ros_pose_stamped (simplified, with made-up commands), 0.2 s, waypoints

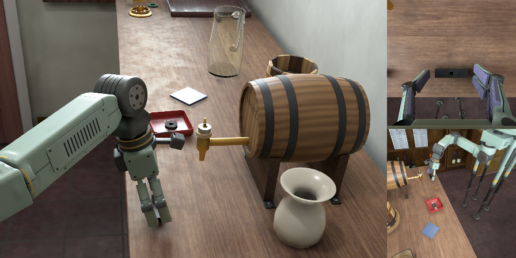R 664 -199 22, 25 -8 -96, -29 -96 0, 92. Camera 387 -866 637, 39 76 -52, 90 -43 6
pose: {position: {x: 0.6643, y: -0.1986, z: 0.0223}, orientation: {x: 0.981, y: -0.144, z: 0.131, w: 0.022}}
gripper: {position: 0.0916}

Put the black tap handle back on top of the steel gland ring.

pose: {position: {x: 0.6642, y: -0.1987, z: 0.0224}, orientation: {x: 0.981, y: -0.144, z: 0.131, w: 0.022}}
gripper: {position: 0.0676}
